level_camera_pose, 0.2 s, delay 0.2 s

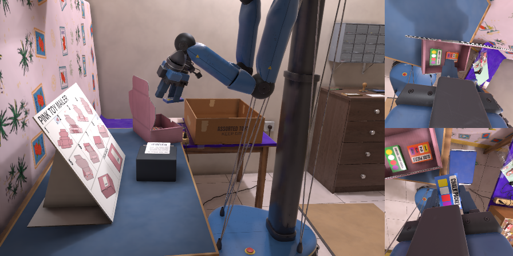R -76 326 1476, -26 96 -8, -46 -5 89, 49. L -118 261 1239, -42 88 23, -40 -40 82, 0. Base. Camera 467, 1 30 95, 100 -3 0
R481582619474596492454495589049 L471565560458588523460460582000 B500500500

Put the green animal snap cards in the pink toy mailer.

R470584599473596488453498588040 L467550554460574554466434567000
